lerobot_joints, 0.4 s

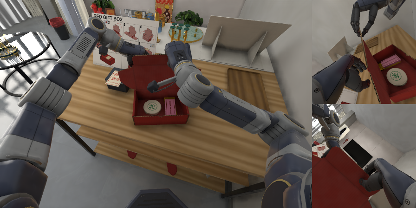R joints 36 62 -77 116 -6 -72 57, 572 -79 278, 74 0 -68, 67 17 72, 0, tips 16 39 123, 22 54 126, 4 52 124, -13 50 122, -28 52 110. L joints 11 81 -56 29 106 -85 -71, 631 31 181, -7 -26 -96, -6 96 -25, 32, tips 15 -23 124, 21 -70 125, 4 -71 125, -13 -71 122, -28 -73 110. Torso joints 541. Base. Head -3 52. Camera 108 -4 595, 61 -3 -79, -5 -100 0
{"right_j1.pos": 35.8, "right_j2.pos": 62.2, "right_j3.pos": -77.2, "right_j4.pos": 116.4, "right_j5.pos": -6.2, "right_j6.pos": -71.9, "right_j7.pos": 56.5, "right_grip.pos": 0, "right_thumb_x.pos": 16.3, "right_thumb_y.pos": 39.0, "right_thumb_z.pos": 123.4, "right_index_x.pos": 21.9, "right_index_y.pos": 53.9, "right_index_z.pos": 125.7, "right_middle_x.pos": 4.0, "right_middle_y.pos": 52.0, "right_middle_z.pos": 124.3, "right_ring_x.pos": -13.0, "right_ring_y.pos": 49.7, "right_ring_z.pos": 122.5, "right_little_x.pos": -27.6, "right_little_y.pos": 52.0, "right_little_z.pos": 109.6, "left_j1.pos": 10.5, "left_j2.pos": 80.8, "left_j3.pos": -56.2, "left_j4.pos": 29.1, "left_j5.pos": 106.3, "left_j6.pos": -84.8, "left_j7.pos": -70.8, "left_grip.pos": 33, "left_thumb_x.pos": 14.7, "left_thumb_y.pos": -23.5, "left_thumb_z.pos": 123.9, "left_index_x.pos": 20.9, "left_index_y.pos": -70.2, "left_index_z.pos": 125.4, "left_middle_x.pos": 4.0, "left_middle_y.pos": -70.5, "left_middle_z.pos": 125.3, "left_ring_x.pos": -12.6, "left_ring_y.pos": -70.6, "left_ring_z.pos": 121.6, "left_little_x.pos": -27.6, "left_little_y.pos": -72.6, "left_little_z.pos": 109.5, "t1.pos": 540.6, "forward.pos": 0.0, "left.pos": 0.0, "turn_left.pos": 0.0, "pan.pos": -2.8, "tilt.pos": 52.0}

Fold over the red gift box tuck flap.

{"right_j1.pos": 47.5, "right_j2.pos": 46.5, "right_j3.pos": -100.1, "right_j4.pos": 111.7, "right_j5.pos": -59.5, "right_j6.pos": -58.4, "right_j7.pos": 81.6, "right_grip.pos": 0, "right_thumb_x.pos": 16.3, "right_thumb_y.pos": 56.4, "right_thumb_z.pos": 116.9, "right_index_x.pos": 19.5, "right_index_y.pos": 40.0, "right_index_z.pos": 119.7, "right_middle_x.pos": 4.1, "right_middle_y.pos": 48.2, "right_middle_z.pos": 122.4, "right_ring_x.pos": -12.0, "right_ring_y.pos": 44.6, "right_ring_z.pos": 120.4, "right_little_x.pos": -27.1, "right_little_y.pos": 50.8, "right_little_z.pos": 109.3, "left_j1.pos": 11.6, "left_j2.pos": 80.0, "left_j3.pos": -56.4, "left_j4.pos": 31.7, "left_j5.pos": 106.2, "left_j6.pos": -84.5, "left_j7.pos": -69.1, "left_grip.pos": 33, "left_thumb_x.pos": 14.6, "left_thumb_y.pos": -23.6, "left_thumb_z.pos": 123.9, "left_index_x.pos": 21.0, "left_index_y.pos": -69.8, "left_index_z.pos": 125.4, "left_middle_x.pos": 3.8, "left_middle_y.pos": -70.3, "left_middle_z.pos": 125.3, "left_ring_x.pos": -12.6, "left_ring_y.pos": -71.1, "left_ring_z.pos": 121.6, "left_little_x.pos": -27.7, "left_little_y.pos": -72.5, "left_little_z.pos": 109.5, "t1.pos": 539.5, "forward.pos": 0.1, "left.pos": -0.1, "turn_left.pos": 0.0, "pan.pos": -2.7, "tilt.pos": 52.0}
